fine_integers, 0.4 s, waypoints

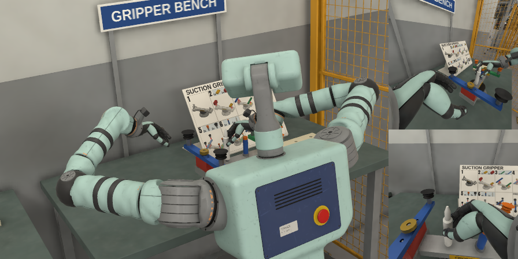R 568 -200 157, 19 67 -72, 96 -26 1, 13, tips 13 26 105, 18 52 106, 3 51 105. L 546 42 232, -37 -63 -68, -87 49 2, 42, tips 13 -12 104, 18 -66 105, 4 -67 105. Base. Camera -849 682 845, 83 -44 -36, -49 -87 -7
56829,-20020,15705,-20329,-15594,-8296,1297,1346,2587,10517,1846,5212,10630,350,5075,10529,54563,4156,23233,12084,-20390,4999,4174,1263,-1219,10420,1764,-6631,10495,383,-6675,10511,0,0,0

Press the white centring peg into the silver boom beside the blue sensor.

56749,-19991,14555,-20327,-15595,-8305,0,1622,4686,9810,1687,3691,10081,371,4686,10387,54541,4173,23242,12086,-20392,4993,4134,1270,-1227,10420,1769,-6634,10493,387,-6687,10511,-1,-1,0
